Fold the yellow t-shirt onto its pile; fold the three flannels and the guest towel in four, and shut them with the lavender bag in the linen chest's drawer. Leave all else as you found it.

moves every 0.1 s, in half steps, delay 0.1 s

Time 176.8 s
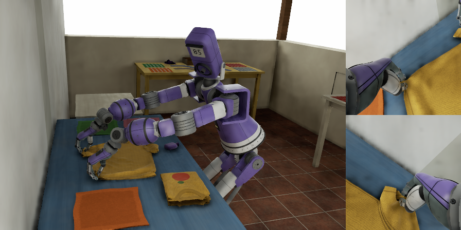C519 R390689632496600498403496475000t516545620i520560624m504559623r487559621e474629684 L421686566499600500597501525000t517455621i521441626m504446624r488449622e515616558

Rt501509497m500497500
R505510503i500490497m500497499r500498500
R505512503t501510496i500489497m500496499r500498500
R505512503t501511496
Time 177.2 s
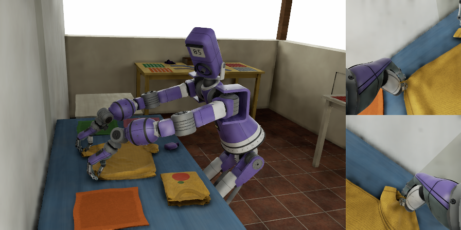C519 R390688632496600498403495475000t516545621i521560624m504558624r487556622e474629685 L421686566499600500597501525000t517455621i521441626m504446624r488449622e515616558

R508512503
R508512503i499488496m501496499r500499500
Rt501512495i499487496m501495499r500498500
R503510502
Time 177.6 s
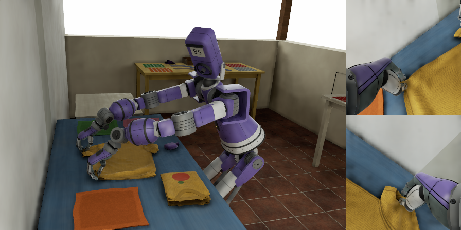C519 R390688632495600498403495475000t517545621i521560625m504557624r487555622e473629686 L421686566499600500597501525000t517455621i521441626m504446624r488449622e515616558

Rm500495498
Rt501513494i500486495m500495498r500499500
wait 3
R508498503 L500496500
R511484502 L501492498
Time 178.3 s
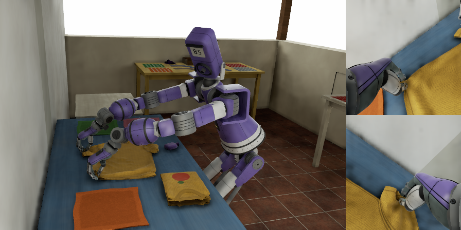C519 R391688632496600499403496475000t517544621i522559625m504556624r487553622e473629688 L421686566499600500597501525000t517455621i521441626m504446624r488449622e515616558

R511468505r500499500 L504486501501500503500
R516458506501498503500t500514494i498487495 L508484503499500504500
R523456506499498504500m500496498 L509482501498500506500
R526456508499500504500 L511482502497500508500
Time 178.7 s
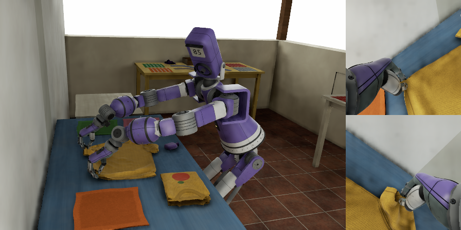C519 R393683633495600499403495474000t517544621i522559625m504555624r487553622e472628693 L421683566498600500597502525000t517455621i521441626m504446624r488449622e517614556

R531458508498500503500 L512484503499500509500
R532464509498500503500 L515486503499500509500e516488484
R537468510498500506500 L517486504498500511500
R541468510498500511500 L518486505497500512500
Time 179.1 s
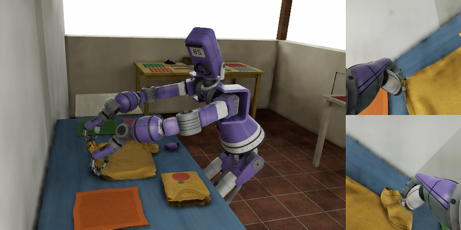C519 R400673635491600498404491475000t517545622i521559625m504555624r487552621e471625706 L424679567491600498596510525000t517455621i521441626m504446624r488449622e522612551

R549472513497500512500e502494554 L523488506496500514500
R550474514497500512500e503494553 L524488507494500516500
R550478514497500512500e507502548 L524492507496500517500
R552484513497500512500e509506544 L526496508496500517500
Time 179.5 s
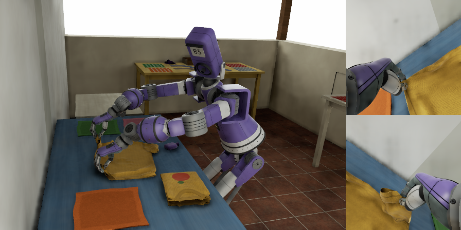C519 R409668637483598496405483475000t517545622i521559625m504555624r487552621e471625715 L428677568481598495595519525000t517455621i521441626m504446624r488449622e527612547

R552492513497500512500e509506540 L524498507497500515500
R552502513497498512500 L524500507497500515500
R550512514497500512500 L524506507496500514500
R550518514497500512500 L524510507494500516500
